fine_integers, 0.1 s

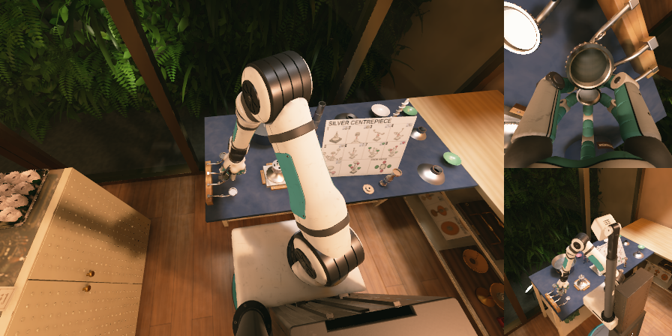R 511 204 72, 16 17 -97, 98 -10 15, 34, tips 0 -25 146, 25 -8 146, 15 22 147, -14 20 147, -22 -7 146. Base. Camera 10 178 896, 52 -8 -85, -14 -99 0
51093,20369,7162,-22911,-20976,-3636,3445,0,-2499,14649,2494,-806,14637,1526,2165,14657,-1414,1963,14661,-2228,-739,14630,0,0,0

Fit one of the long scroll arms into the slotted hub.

51081,20469,7623,-22876,-21023,-3308,1964,0,-1651,14300,1394,-477,14164,853,1150,14137,-780,1132,14176,-1362,-452,14228,-11,7,0
